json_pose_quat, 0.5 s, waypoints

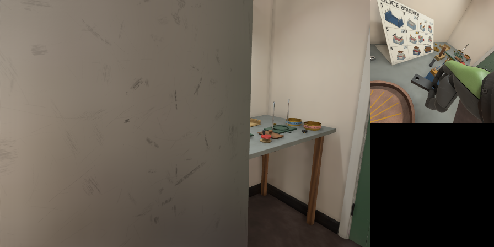R 525 -528 142, 14 -7 -99, 8 -99 8, 10, tips 18 30 106, 17 64 108, 6 45 63, -10 43 56. Base. Camera -234 47 438, 69 -68 -25, -71 -70 -5
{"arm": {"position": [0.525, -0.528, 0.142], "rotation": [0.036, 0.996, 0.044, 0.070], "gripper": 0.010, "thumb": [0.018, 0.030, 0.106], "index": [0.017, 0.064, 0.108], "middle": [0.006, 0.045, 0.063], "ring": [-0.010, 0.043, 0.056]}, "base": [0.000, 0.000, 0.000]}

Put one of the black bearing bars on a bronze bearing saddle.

{"arm": {"position": [0.524, -0.526, 0.144], "rotation": [0.035, 0.996, 0.044, 0.070], "gripper": 0.000, "thumb": [0.018, 0.036, 0.103], "index": [0.019, 0.057, 0.105], "middle": [0.006, 0.045, 0.064]}, "base": [0.008, 0.000, -0.018]}
